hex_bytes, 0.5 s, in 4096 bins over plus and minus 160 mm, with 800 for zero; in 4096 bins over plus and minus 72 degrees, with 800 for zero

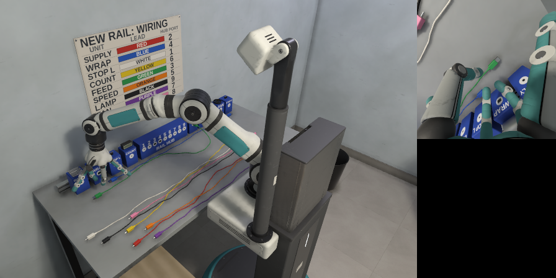R -442 882 973, -6 99 -12, -57 7 82, 33, tips 0 -25 146, 113 -37 129, 14 20 146, -14 19 146, -110 -36 132. Base. Camera 969, 0 57 82, 100 -1 0

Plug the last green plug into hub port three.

8248858FD7E3824710CB4800800800800800800800800800800800800800800800800800800
